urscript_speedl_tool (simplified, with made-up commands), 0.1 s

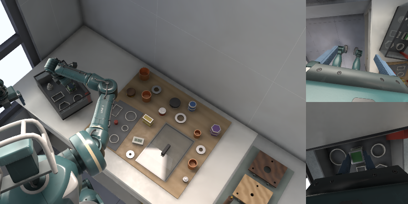R -395 1522 999, 20 97 17, 63 1 -78, 36. L -600 1358 751, 0 100 0, 81 0 58, 110. Base. Camera 2386, 2 86 51, 100 -3 0

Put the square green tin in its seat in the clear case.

right: speedl(in_tool([-0.005, 0.002, 0.023, 0.00, 0.00, 0.00]), a=5)
right: rq_move(179)
left: speedl(in_tool([0.000, 0.000, 0.000, 0.00, 0.00, 0.00]), a=5)
left: rq_move(0)
set_base([0.000, 0.000, 0.00])
